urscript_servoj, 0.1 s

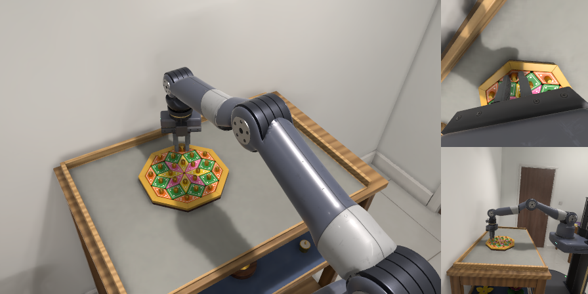R joints -2 79 21 0 79 27, 737 25 39, 0 0 -100, -42 -91 0, 20. Torso joints 502. Base. Camera -41 414 831, 61 -41 -67, -53 -85 4
servoj([-0.0368, 1.3827, 0.3752, -0.0035, 1.3851, 0.4759])
rq_move(209)
set_torso([0.502])
set_base([0.000, 0.000, 0.0000])

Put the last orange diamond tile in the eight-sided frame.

servoj([-0.0374, 1.3271, 0.3679, -0.0039, 1.4490, 0.4763])
rq_move(154)
set_base([0.000, 0.000, 0.0002])
